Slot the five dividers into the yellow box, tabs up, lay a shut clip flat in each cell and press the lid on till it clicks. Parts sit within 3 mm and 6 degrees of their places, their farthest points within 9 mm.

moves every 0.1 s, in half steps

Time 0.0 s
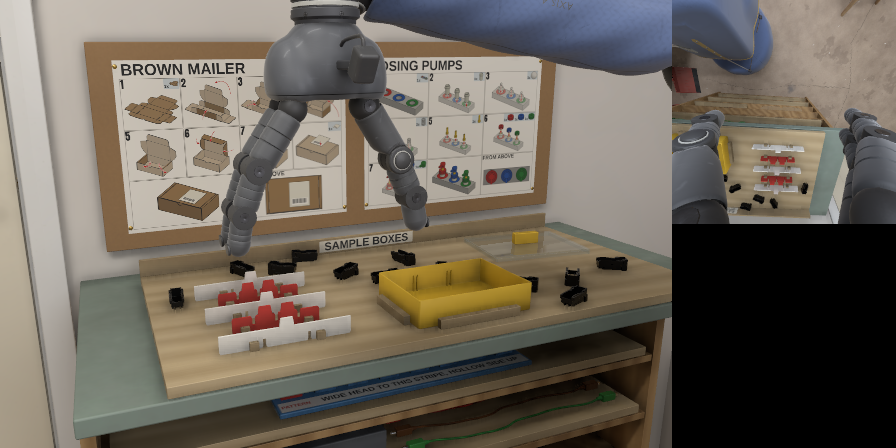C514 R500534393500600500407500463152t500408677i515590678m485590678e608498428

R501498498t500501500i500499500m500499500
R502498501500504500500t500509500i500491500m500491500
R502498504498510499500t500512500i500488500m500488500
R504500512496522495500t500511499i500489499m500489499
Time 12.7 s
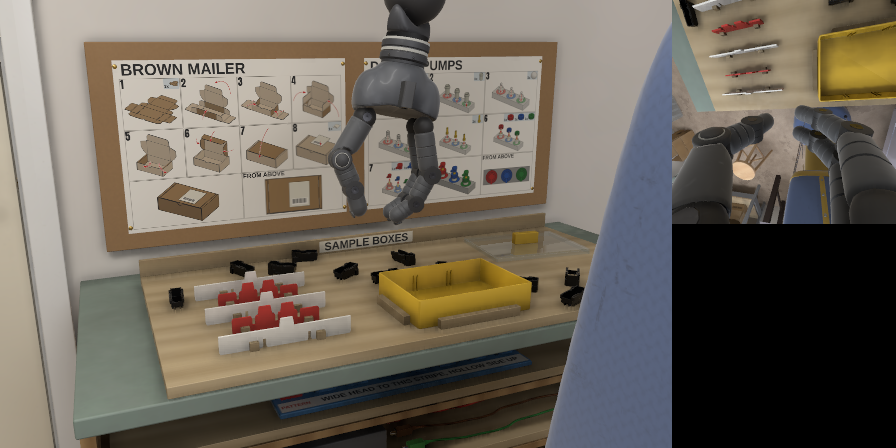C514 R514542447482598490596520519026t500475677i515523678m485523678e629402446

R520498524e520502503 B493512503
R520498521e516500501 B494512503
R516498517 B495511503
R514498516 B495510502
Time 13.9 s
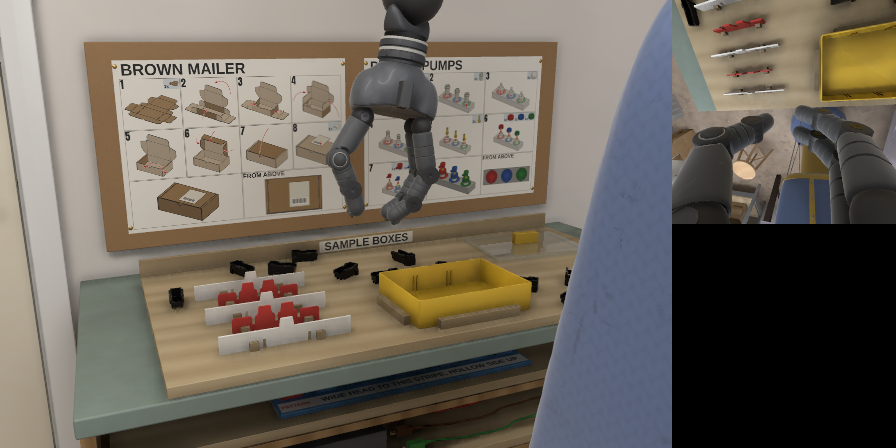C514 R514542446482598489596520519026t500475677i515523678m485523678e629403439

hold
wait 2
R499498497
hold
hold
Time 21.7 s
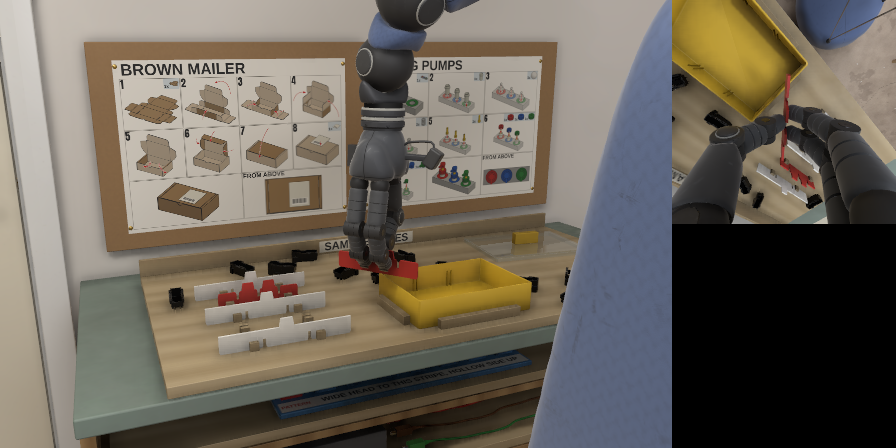C514 R517564464497600499451497413000t500492676i515511678m485511678e620431472

R552498518498538499500e559512515
R552496518498536499500e560512513
R553496516498536499500e560514513
R553498516498536499500e561514512
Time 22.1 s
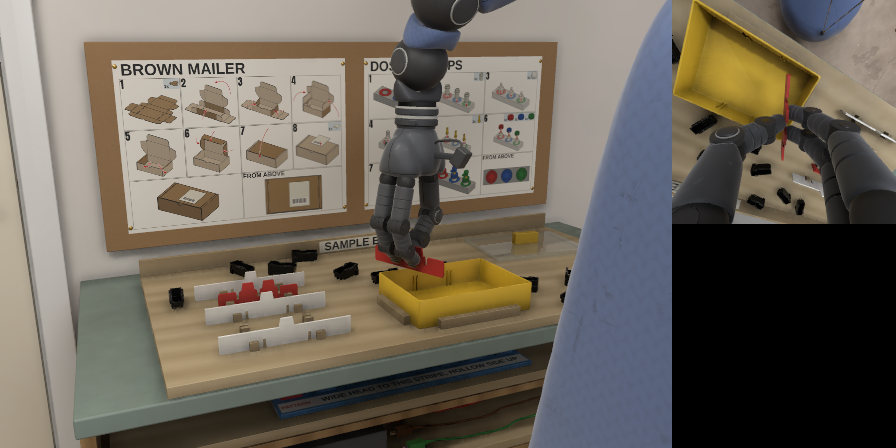C514 R529564468496600498430496429000t500492676i515511678m485511678e633433475

R552498518498538499500e560514509
R552498518498538499500e561514507
R554496519498536499500e562516505
R555498517498532499500e562516505
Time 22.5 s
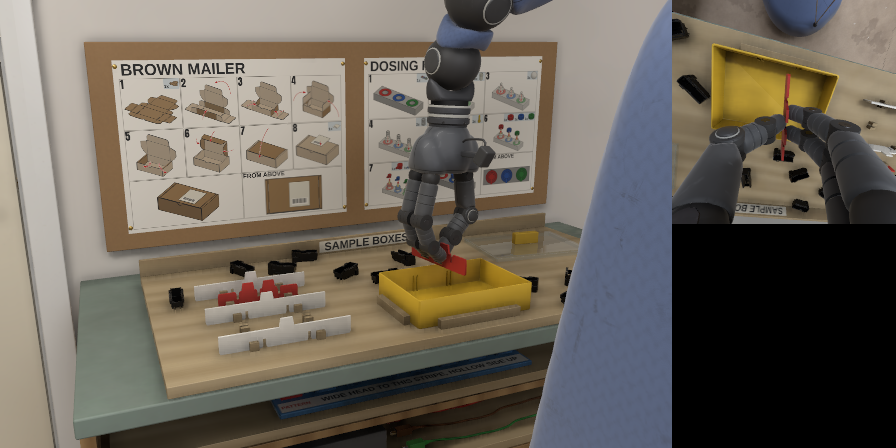C514 R540565473495600498413495451000t500492676i515511678m485511678e646436476

R551502517500526500500e559516503
R539506512500516500500e543514503
R528510508
R514506504
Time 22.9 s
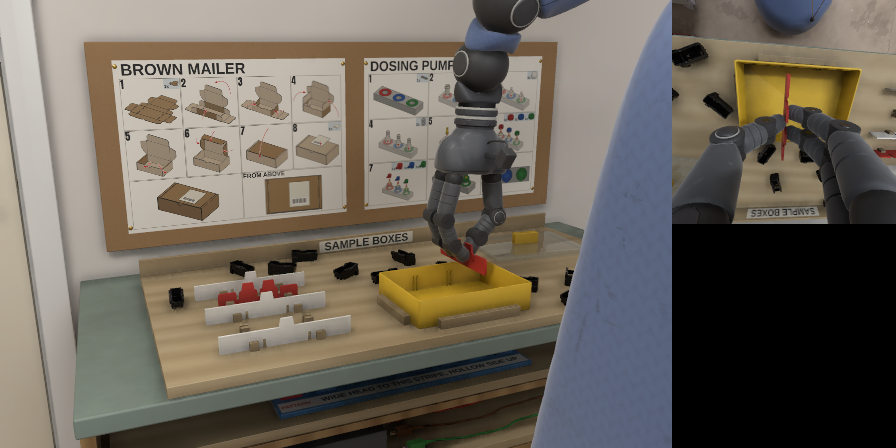C514 R549566476494600498407494463000t500492676i515511678m485511678e655438476

hold
hold
hold
R500498496
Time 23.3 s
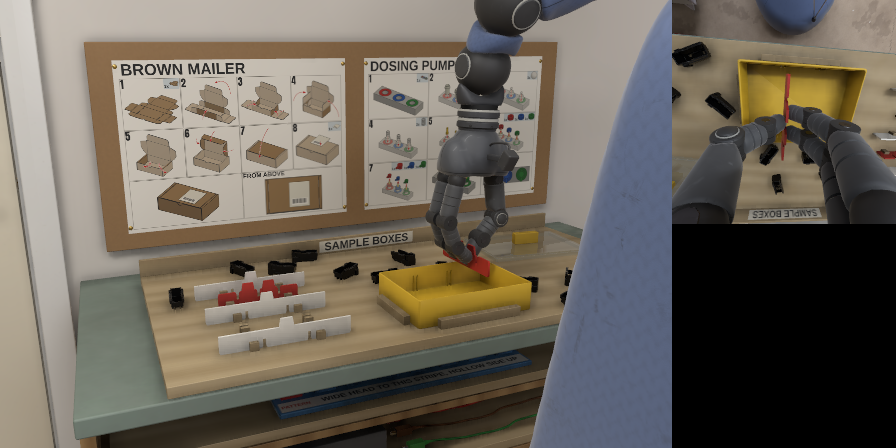C514 R550567476495600498408494462000t500492676i515511678m485511678e656439476

R503500495
R504502493
R505502491
R505502491
